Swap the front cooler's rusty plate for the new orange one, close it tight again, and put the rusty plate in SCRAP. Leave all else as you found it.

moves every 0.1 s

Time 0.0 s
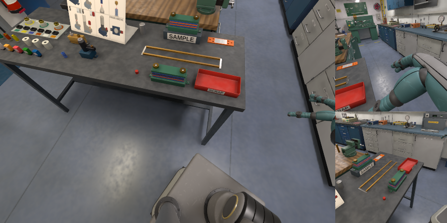C561 R599590305461560569584493554081t513490603i518589604m503590605e535547212 E538561

R501500500
R500500501
R497503504498498500500
R490508510494495499500
R482514517489490498500
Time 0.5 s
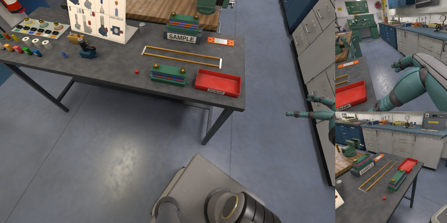C561 R597591306460562567583494556081t513490603i518589604m503590605e536546213 E538561

R473519523485486497500
R464525526481482496500e513493516
R455531528477479495500e516493519
R447536529474476492500e517493524
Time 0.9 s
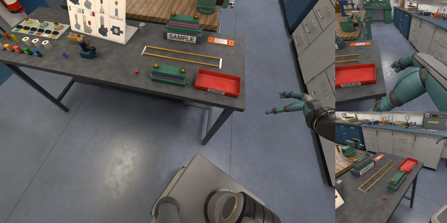C561 R585600314452576543570504571081t513490603i518589604m503590605e540544218 E538561

R440540528472473489500e516493530
R433541526472471486500e515494534
R427541523473469483500
R422539520476467480500
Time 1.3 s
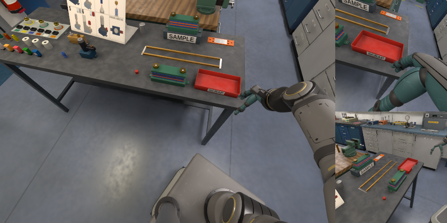C561 R562615322458591497544523587081t513490603i518589604m503590605e545542230 E538561

R416535518482465477500
R408530516488464477500
R399523515496464478500
R389515511503464482500e499510545
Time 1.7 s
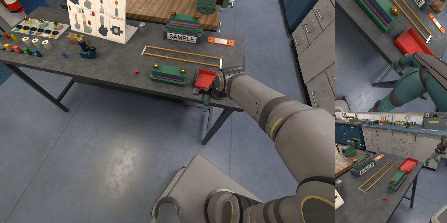C561 R531626327493595469513532594081t513490603i518589604m503590605e548543245 E538561

R384507505509466487500e496512544
R393502498512472491500e496515542
R420503495512484492500e496517540
R460507499512500490500e499520539
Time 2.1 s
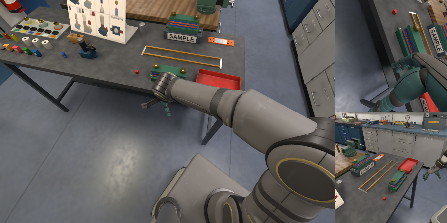C561 R495629328517597481483522596081t513490603i518589604m503590605e547548261 E538561

R496509508514514487500e504522538
R518506518518523487500e507524536
R526499525523526490500e508525534
R525492528527526494500e509525531
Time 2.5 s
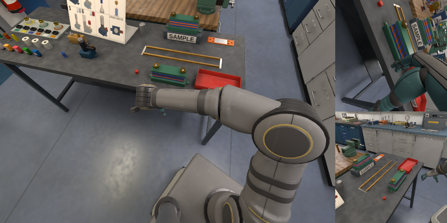C561 R496631332530595495507504600081t513490603i518589604m503590605e548556274 E538561

R521486528530525498500e508525527
R516482526531522502500e507524524
R513480522530520504500e506522520
R511480518528517506500e506519516
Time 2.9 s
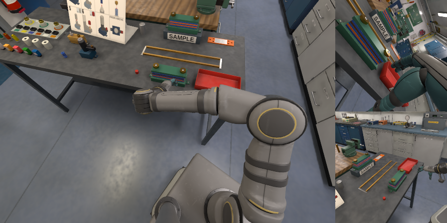C561 R502627341531593517531473591081t513490603i518589604m503590605e551565283 E538561

R510482514524514506500e505517513
R508485510519510505500e504513509
R506489506513507504500e502509506
R503494503508504502500e501505503
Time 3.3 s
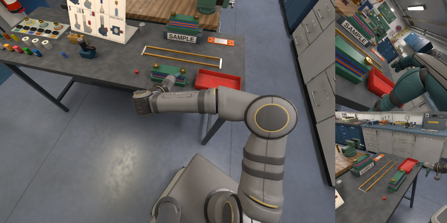C561 R505620347529588538549452573081t513490603i518589604m503590605e553569286 E538561

R502497501
hold
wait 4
R502499500
hold
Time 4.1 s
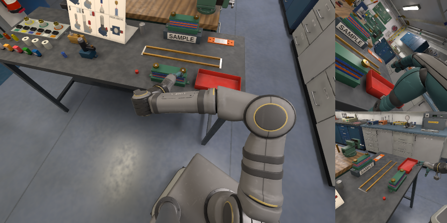C561 R505619348529586541550450571081t513490603i518589604m503590605e553570287 E538561

hold
hold
E494498
E473490
E443480
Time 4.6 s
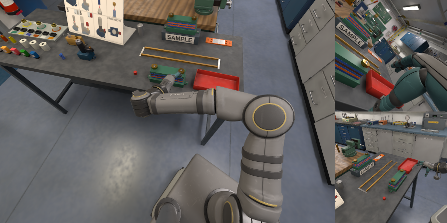C561 R504619348529587541549450571081t513490603i518589604m503590605e552570287 E538561

E418470
E412468
E428474
hold
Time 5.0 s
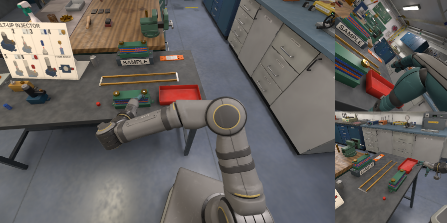C553 R463621340513587549521450584081t513490603i518589604m503590605e530572301 E517554

hold
hold
hold
hold
hold
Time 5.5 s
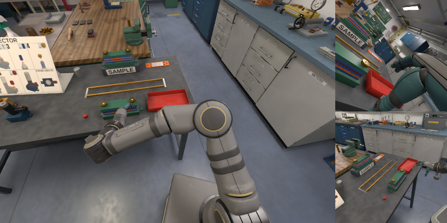C552 R456622337509587549515450585081t513490603i518589604m503590605e525572302 E513552

hold
B502500502
B511500510
B524501522
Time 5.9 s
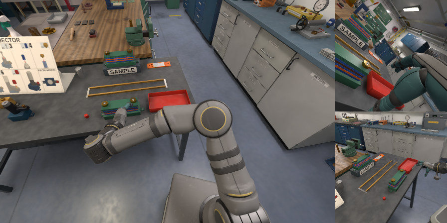C552 R456622338509586550515450585081t513490603i518589604m503590605e526572302 E513552

B537502534
B547502544
B555503553
B560504558
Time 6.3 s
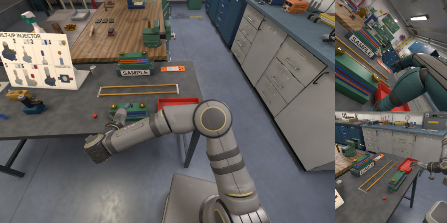C552 R456622338509586549515450585081t513490603i518589604m503590605e525573303 E513552

B563504560
B563504560
B560504557
B554504551
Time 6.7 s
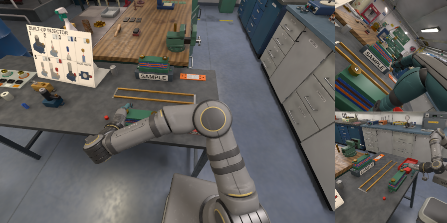C552 R456622337509587549515450585081t513490603i518589604m503590605e526573299 E513552

B545503543
B534501532
B522500521
hold
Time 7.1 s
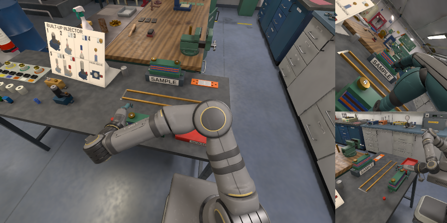C552 R456622337509587549515450585081t513490603i518589604m503590605e525572301 E513552

hold
hold
hold
hold
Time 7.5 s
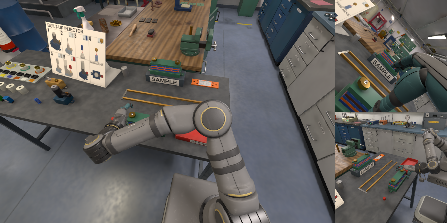C552 R456622337509587549515450585081t513490603i518589604m503590605e525572302 E513552

hold
hold
R501503508493500502500t500502501i500498501m500497500e503498500
R500507516486501503500t500508501i500492501m500492500e506498501
R500510523481502504500t500511501i500489501m500488500
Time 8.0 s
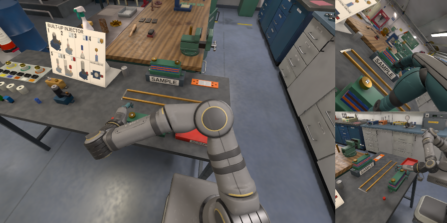C552 R456623339508590543516456588081t513493604i518586605m503586605e526572302 E513552

R500511526479502505500t500512500i500488500m500488500
R500512526478501505500t500512500i500489500m500488500
R500512527477501505500t500515500i500491500m500495500
R499512525479501505500t500503500i500499500m500499500
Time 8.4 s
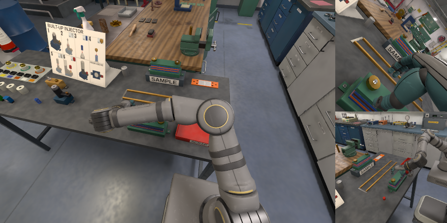C552 R455627346505598521520478596054t513506605i518572606m503573605e529576306 E513552

R500510522481502505500t500508500i500496500m500497500
R501507514488501503500t500498500i500500499m500497500
R501503507t500498500i500499500m500498500
Ri500501500
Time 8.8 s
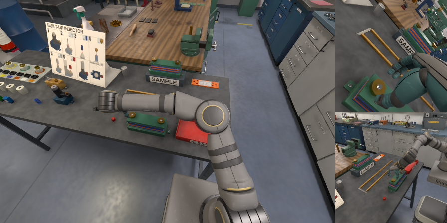C552 R455631353500600500522500598047t513511605i518569605m504570605e528580308 E513552

hold
hold
R502504501500508500500
R502509502500515500500
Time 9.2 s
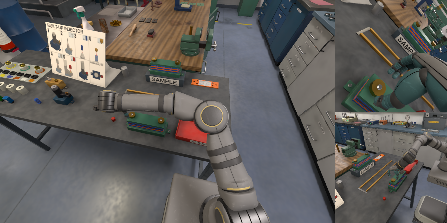C552 R455632353500600500526500596049t513509605i518570605m504570605e528581308 E513552

R501513502500520500500e480513500
R501514501500521500500e479515499
R502514500500522500500e478516499
R501513500500521500500
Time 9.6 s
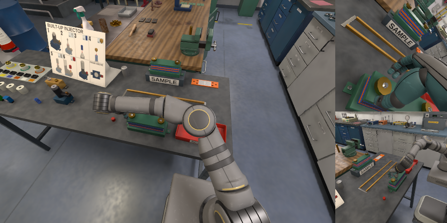C552 R455637353500600500550500586049t513509605i518570605m504570605e521585308 E513552

R501508500500515500500
R501504500
hold
Rt500503500i500497500m500497500
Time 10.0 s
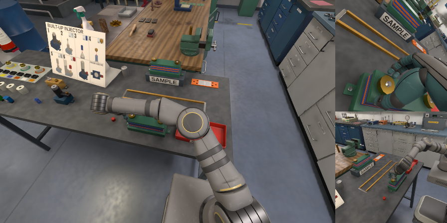C552 R455639353500600500559500581049t513509605i518570605m504570605e517588307 E513552

Rt500508500i500492500m500492500
Rt500512500i500488500m500488500
Rt500511500i500489500m500489500
Rt500505499i500497499m500498499
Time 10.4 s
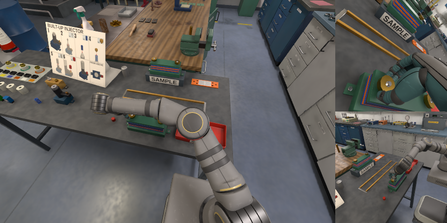C552 R455639353500600500558500581028t513519605i518559605m504560605e517588307 E513552

Rt501513497i500492498m500497499
Rt502522493i499487496m500494497
Rt502523493i499485496m500493498
Rt502523493i499484496m500492498
hold
Rt502523492
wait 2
R501499501500478500500
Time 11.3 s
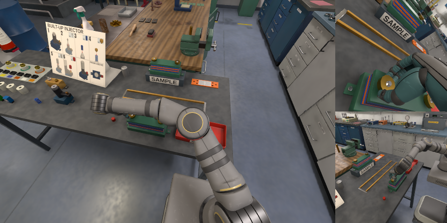C552 R455639353500600500558500582025t513521604i517558605m503558605e517588307 E513552

R501499501500455500500e544485510
R501499500500439500500
R501499500500435500500e561492510
R501499499500434500500
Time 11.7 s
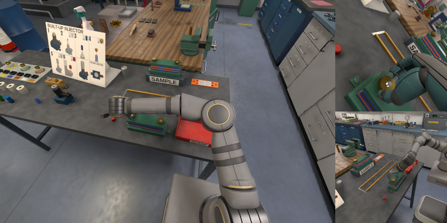C552 R455639354501600500491500600025t513520604i517558605m503557605e534583311 E513552

R501499499500433501500e555513509
R501499499500433501500
R501499499500433501500
R501499500500434501500t501522493i500485495m501494498e520542511
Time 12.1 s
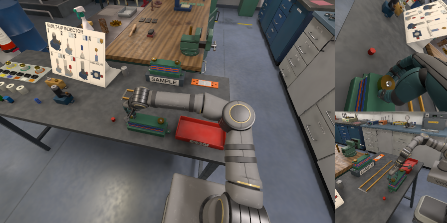C552 R455639353501600500422501562025t513521604i517558605m503558605e550588313 E513552

R501499500500438501500
R501499500500456502500
hold
hold
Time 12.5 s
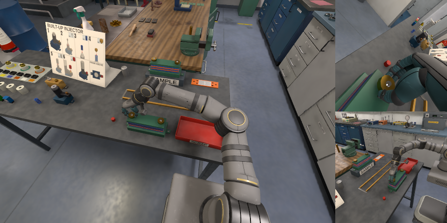C552 R455639353500600500402500520025t512520604i518558605m503558605e551600316 E513552

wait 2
Rt501518495i500488497m500495498
Rt500506499i500496499m500498500
Rt500499500i500501500m500501500
Rt500499500m500502500
Rt500499500i500502500m500502500
Rt500498500i500502500m500503500
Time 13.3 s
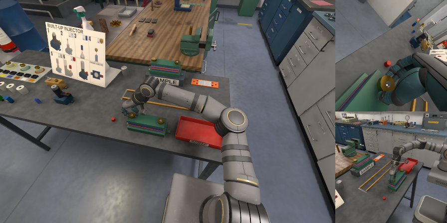C552 R455638353500600500402500519030t512518604i518560605m503560605e551600316 E513552

Rt500494500i500506500m500505500
Rt500489500i500511500m500510500
Rt501491500i500508500
Rt501495500
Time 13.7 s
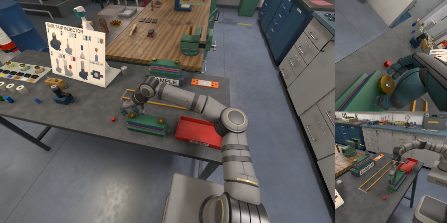C552 R455638353500600500402500519048t512508605i518570605m503569605e551600316 E513552

hold
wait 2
R497499503
R492499507
R487499517500502500500
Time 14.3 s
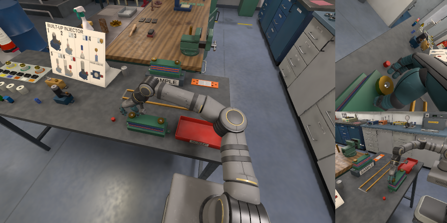C552 R454638354500600500402500519050t513508605i518570605m503570605e549600316 E513552

R483499524500504500500
R476499518500505500500
R470499504501505500500t500503500e468500499
R474499485501506500500i500501500e485496498
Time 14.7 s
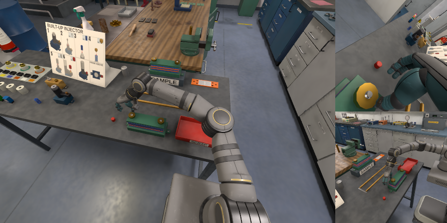C552 R446639360500600499403500524051t511506604i518570605m503570605e539600316 E513552

R486499473501506500500t502503500e502493499
R507499470500506500500t504501500e524490499
R524499477500506500500e534490499
R533499495500507500500t503496500e534495499
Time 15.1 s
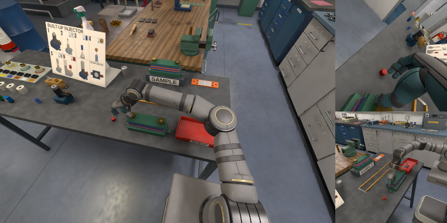C552 R445638351500600500405500531045t515513604i518571605m503570605e544597316 E513552

R532499514500507500500t500494500e525499499
R518499528500506500500t499496500
R501499534500506500500t497498500
R482499526500505500500t496501500
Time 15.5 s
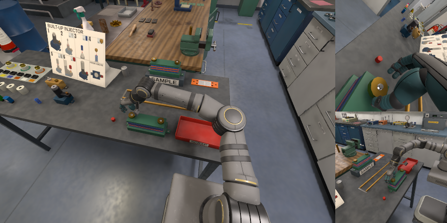C552 R452638359500600500408500538054t515504604i518571605m503570605e547598316 E513552

R471499511500506500500
R472499492500506500500t499503500
R481498477501506501500t501503500
R499499469500506501500t504502501e514490498
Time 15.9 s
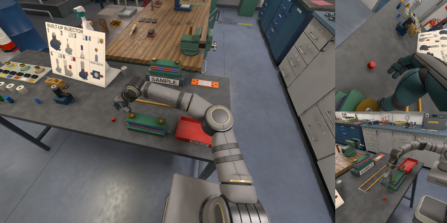C552 R443638359500600500410500544048t507510604i518571605m503570605e539596315 E513552

R516499470500506501500t507499501e528489498
R530500487500506500500t504496501e532492498
R534499505500506500500t502493500e528495498
R525499523500506500500t499494500e513501500
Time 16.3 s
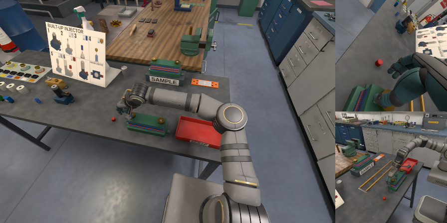C552 R449638353500600500413500550047t516511605i518571605m503570605e548593315 E513552

R513499530500506500500t496496500
R507499510t494499500
R507500484t495503500
R507499476t498503500
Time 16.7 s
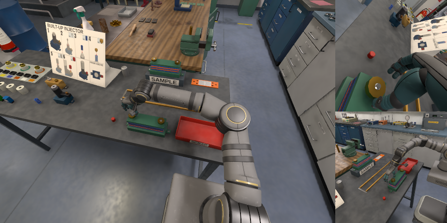C552 R454638357500600500417500555053t513505605i518571605m503570605e550592314 E513552

R506500484t500503500
R502500495
hold
hold
hold
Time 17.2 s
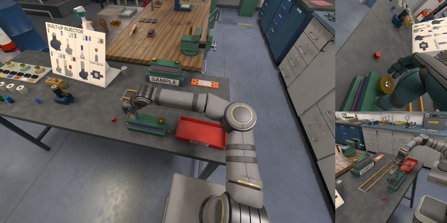C552 R455638353500600500417500555050t513508605i518571605m503570605e552591314 E513552

hold
R501498500
hold
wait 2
R497500505
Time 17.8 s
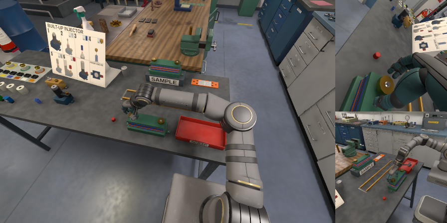C552 R455638353500600500417500555050t513508605i518571605m503570605e552591314 E513552

R493501511
R493501521e483510505
R493501527e481512505
R485500524e474511504
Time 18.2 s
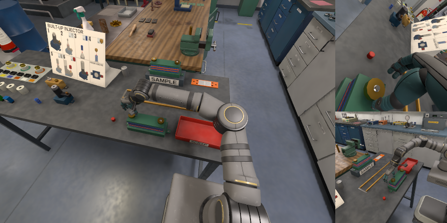C552 R452638360500600500417500555055t512503604i518571605m503570605e547593315 E513552

R475500514t499506500e468507502
R472499495t501506500e473501500
R478498479t503505500e486497499
R494498470t504502500e505490498
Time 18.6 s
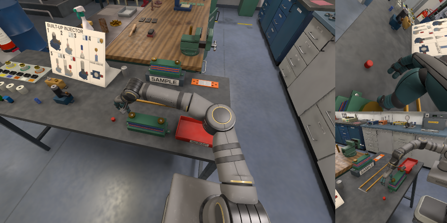C552 R444638359500600500416500555045t509513604i518571605m503570605e539594315 E513552

R511499470t506498500e521489498
R526499483t505495500e530492498
R532499500t502494500
R525499517t499495500
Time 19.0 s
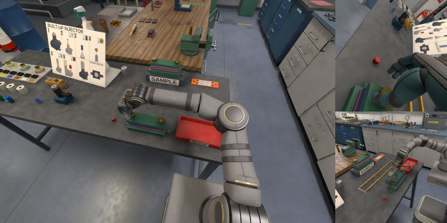C552 R451638354500600500417500555048t519510604i518571605m503570605e547591315 E513552

R513500529t496496500
R494500530t493499500
R479500522t492504500
R471499503500500500500t495507500
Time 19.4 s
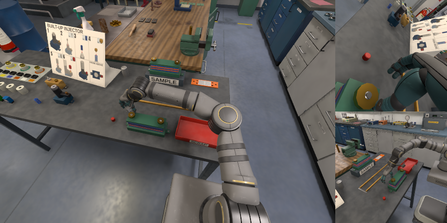C552 R448638363500600500417500555054t510504604i518571605m503570605e543594315 E513552

R473499485t500507501e480500499
R488498472t502505501e499495499
R504499468t506502501e515492499
R521499477t507497501e528491498
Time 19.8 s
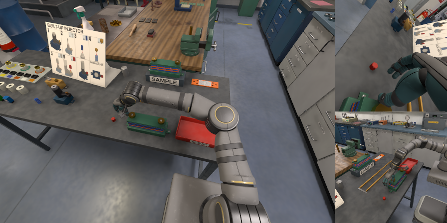C552 R445638354500600500417500555041t511517604i518571605m503570605e541593315 E513552

R531500492t505492500e531495498
R529500512t501491500e522502500
R520500526t497491500
R501500531t494494500
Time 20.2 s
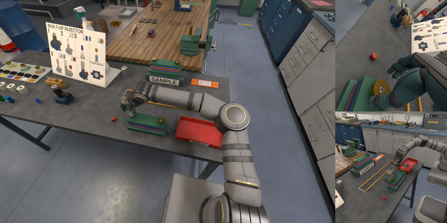C552 R453638358500600500417500556056t518502605i518571605m503570605e548592315 E513552

R484500526t492501500
R473499509t494506500
R471499492t498509500
R482498476t502509500e493496498
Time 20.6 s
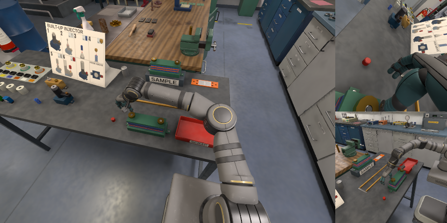C552 R445638361500600500417500555051t504507603i518571605m503570605e540594315 E513552

R496499468t507507500e509493498
R515499472t509501501e524491498
R529500485t508495501e532493498
R531500505t504491501e527499499
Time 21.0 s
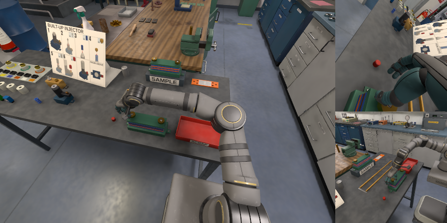C552 R449637353500600500417500555043t517515604i518571605m503570605e545591315 E513552

R525500522t499491501e514505501
R507500530t496492500e494509503
R491500530t492498500e477510504
R476499516t492504500e469507502
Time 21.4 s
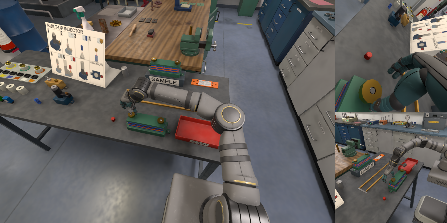C552 R451638361500600500417500556058t515500604i518571605m503570605e545594315 E513552

R469500499t496508500
R477499480t500508500
R490499470t505507501
R510499470t508502501
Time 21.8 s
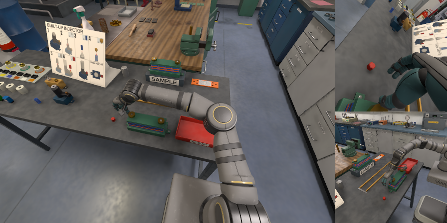C552 R444637356500600500416500555043t508515604i518571605m503570605e540593315 E513552

R525500480t508496501e531492498
R532500499t505492501e531499499
R529500516t500491500e520505501
R513500528t496492500e502509502
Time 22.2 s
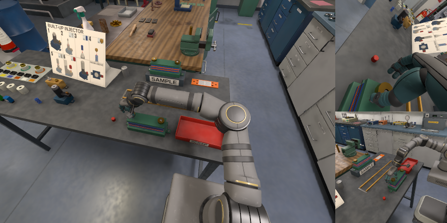C552 R452637356500600500417500556052t520505605i518571605m503570605e548591315 E513552

R497500531t492497500
R480499521t492503500
R471499506t495508500
R473499486t499509500
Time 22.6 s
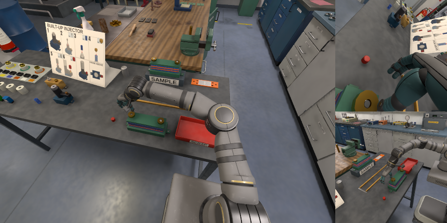C552 R446638362500600500417500555053t507505604i518571605m503570605e541594315 E513552

R484499472t503507500
R503499469t506504501e515491498
R521499476t505499501e528493499
R531499494t503497501
